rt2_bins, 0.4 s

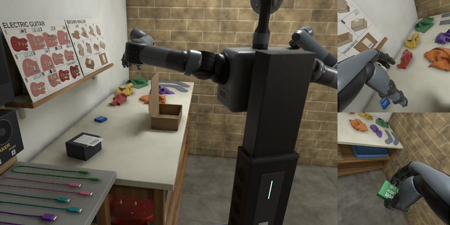R 419 -392 1186, -1 0 -100, 97 25 -1, 39, tips 18 16 124, 26 71 125, 6 71 124, -15 70 121. L 657 458 1168, 9 -11 -99, -87 -50 -2, 90, tips 17 7 124, 28 -99 125, 6 -100 125, -17 -100 121. Base. Camera -881 595 1465, 91 -21 -37, -22 -97 2

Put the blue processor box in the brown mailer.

0 128 128 128 128 128 128 191 128 128 128 128 128 128 128 128 128 128 128 128 129 187 85 123 128 158 17 128 128 128 128 128 128 128 128 128 128 128 128 128 128 128
